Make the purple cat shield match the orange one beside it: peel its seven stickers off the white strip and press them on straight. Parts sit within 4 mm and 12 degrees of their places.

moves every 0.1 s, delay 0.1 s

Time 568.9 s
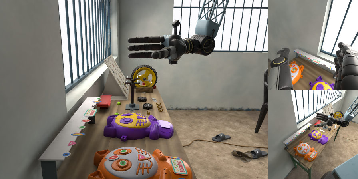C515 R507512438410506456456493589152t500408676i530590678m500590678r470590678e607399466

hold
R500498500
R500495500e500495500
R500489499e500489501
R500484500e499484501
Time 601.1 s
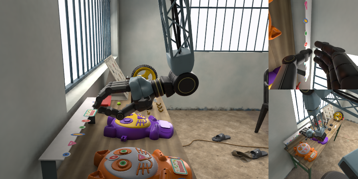C515 R472556411404528500472404500004t500485676i530512678m500512678r470512678e523423386

R495509499500500512500
R497506499500500508500
R499504499499500505500
R499501500
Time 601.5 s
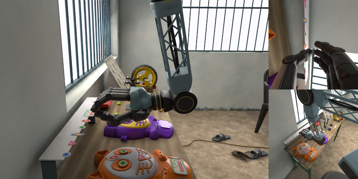C515 R470559411401514500486401500004t500485676i530512678m500512678r470512678e520437388

R499501500500500501500
hold
hold
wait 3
R500507500
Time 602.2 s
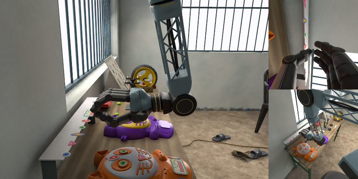C515 R469560411401512500488401500004t500485676i530512678m500512678r470512678e520439389

R500514500
R499519499
R498519499
R496515499
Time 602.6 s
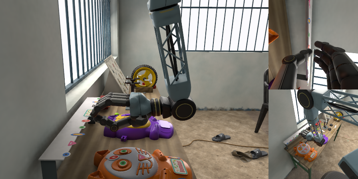C515 R469565410401512500488401500004t500485676i530512678m500512678r470512678e519444389

R494509500
R492504500
R492501500
R495499500
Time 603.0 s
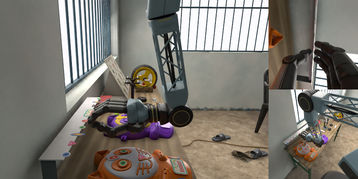C515 R466569410401512500488401500004t500485676i530512678m500512678r470512678e519448390

R498498500
R500498500
R500498500
R500497500
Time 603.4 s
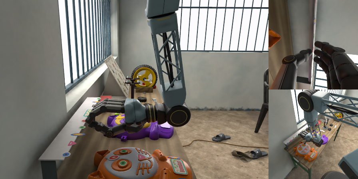C515 R465569410401512500488401500004t500485676i530512678m500512678r470512678e519448390

R500497500
R500497500
R501498500
R502496500e500497495
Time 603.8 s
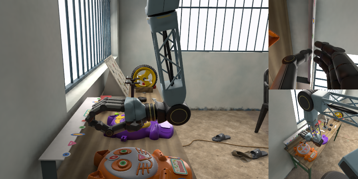C515 R465568410401512500488401500004t500485676i530512678m500512678r470512678e519447389

R503495500
R504493500
R506492500
R508490500
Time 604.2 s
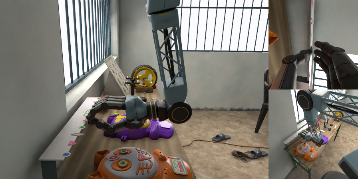C515 R466566410401512500488401500004t500485676i530512678m500512678r470512678e519445388

R510490501t500499500i500502500m500501500r500502500
R508494509500500497500t500495500i500505500m500505500r500505500
R507500518500500493500t500494500i500506500m500506500r500506500
R506504528500500489500i500505500r500505500
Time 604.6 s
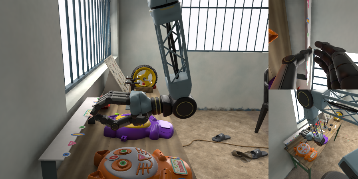C515 R470562411401514500486401500006t500484676i530514678m500513678r470514678e520441389

R507506535500500486500m500503500
R508506539500500483500
R509506542500500482500
R509506543500500482500e506474513
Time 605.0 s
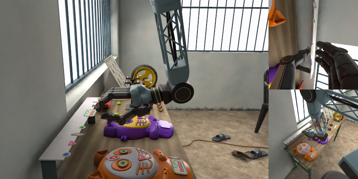C515 R473565425405532500468405500016t500480676i530519678m500518678r470519678e521433395

R508507543500499481500e506476511
R508507542500500481500
R508506542500500482500
R508505538500500484500
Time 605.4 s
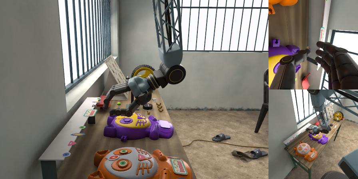C515 R477569443417556499444417500016t500479676i530519678m500519678r470519678e523424401

R507504534501500485500
R505503526501500488500
R503503519500500491500
R502503512500500494500e502496504
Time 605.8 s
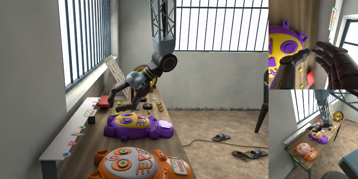C515 R480571457430571499429430500016t500479676i530519678m500519678r470519678e526418408

R501501508500500496500e500500499
R501500503e500499499
R501500502
hold
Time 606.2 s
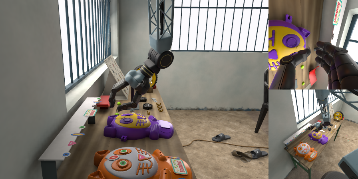C515 R480572461434575499425434500016t500479676i530519678m500519678r470519678e526417409

R500500500
hold
hold
hold
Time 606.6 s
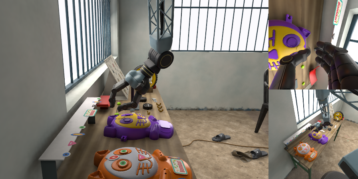C515 R480572462434575499425434500016t500479676i530519678m500519678r470519678e526417409

R501507499
R502513499500501499500
R503512500500501497500
R503505500500500496500
